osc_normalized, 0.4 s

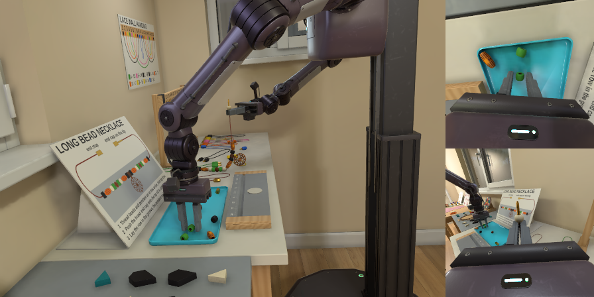R 414 -174 228, 71 70 0, 70 -71 -1, 4. L 494 339 19, -1 1 -100, 98 -20 -1, 26. Base. Camera 305 1141 417, 11 -96 -24, -99 -9 -8

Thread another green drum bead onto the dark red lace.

[0.000, 0.000, 0.000, 0.000, 0.000, 0.000, 1.00, 0.001, 0.000, -0.019, 0.001, -0.011, -0.001, 0.83, 0.000, 0.000, 0.000]
